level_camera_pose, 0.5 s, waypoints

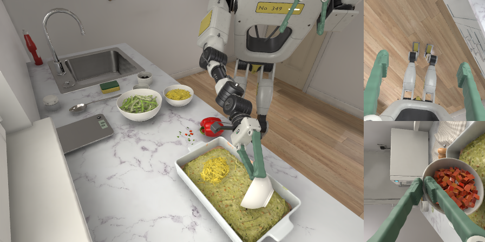R 201 460 337, 4 17 -99, -27 95 15, 2. L 460 242 849, 0 100 0, -98 0 19, 124. Camera 612, 0 64 77, 100 -1 0
R550615334504517401473595515002 L615561462500600500402500519124

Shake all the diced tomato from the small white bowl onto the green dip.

R547613336499508400497600508000
